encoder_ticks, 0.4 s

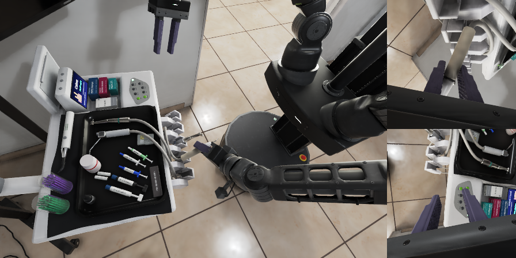R joints 30 24 31 80 -16 64 -102, 612 -267 954, 28 27 -92, 93 15 33, 40. L joints 22 47 24 96 22 34 9, 586 23 762, 17 -74 -65, 52 -50 70, 24. Torso joints 437. Camera 767 231 1364, -27 -41 -87, -91 40 10
2384,2317,2399,2953,1864,2775,892,40,2303,2584,2319,3143,2299,2434,2155,24,437

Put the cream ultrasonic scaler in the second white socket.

2383,2317,2399,2952,1864,2776,893,40,2259,2599,2291,3065,2285,2510,2216,7,436
